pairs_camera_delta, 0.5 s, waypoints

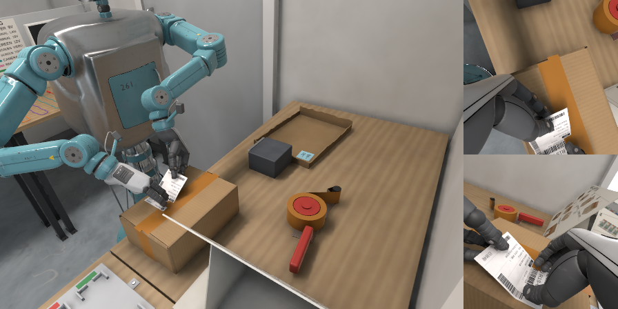R -199 112 777, 39 57 73, 77 23 -59, 34, tips 16 22 124, 21 71 125, 4 72 125. L -156 59 815, -1 92 -39, -41 -36 -84, 0, tips 16 -38 124, 22 -50 125, 4 -50 124. Base. Camera 645, -6 -82 -57

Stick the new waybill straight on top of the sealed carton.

R: position x=+1 y=+5 z=+4 rotation rx=+0.1 ry=+0.0 rz=+0.4 grip=-5 thumb thumb_x=-1 thumb_y=+0 thumb_z=+1 index index_x=+0 index_y=+1 index_z=+0 middle middle_x=+0 middle_y=+0 middle_z=+0 | L: position x=+1 y=+0 z=-2 rotation rx=+0.0 ry=+0.1 rz=-0.2 grip=+22 thumb thumb_x=+0 thumb_y=+13 thumb_z=+0 index index_x=+1 index_y=-19 index_z=+0 middle middle_x=+0 middle_y=-15 middle_z=+1 | base forward=+1 left=+0 turn_left=+0.0
